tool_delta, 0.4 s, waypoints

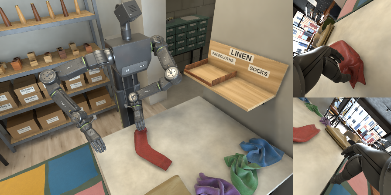R -316 771 632, 18 97 -18, 67 -26 -69, 71, tips 12 -3 105, 18 81 105, 3 81 105, -10 81 103, -23 79 90. L -112 852 853, 18 98 -3, -2 4 100, 44, tips 12 -11 104, 18 -67 105, 4 -68 105, -11 -68 102, -23 -70 91. Base. Camera 907, -4 58 81, 100 8 0

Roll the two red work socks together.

R500500500500500500501t500500500i500500500m500500500r500500500l500501499 L585528427494532519501t500500500i500500500m500500500r500500500l500500500 B500500500
